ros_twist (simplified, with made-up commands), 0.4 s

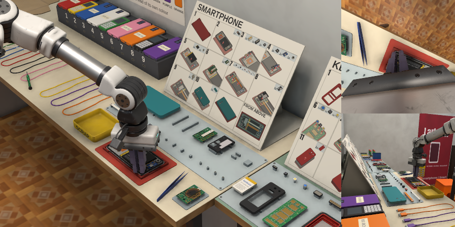R 626 -151 25, 1 -2 -100, -38 92 -2, 7. Camera -232 -897 949, 67 49 -56, 57 -82 -5

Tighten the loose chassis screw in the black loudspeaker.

twist: {linear: {x: 0.004, y: -0.007, z: -0.006}, angular: {x: -0.01, y: 0.01, z: 1.00}}
gripper: {position: 0.009}
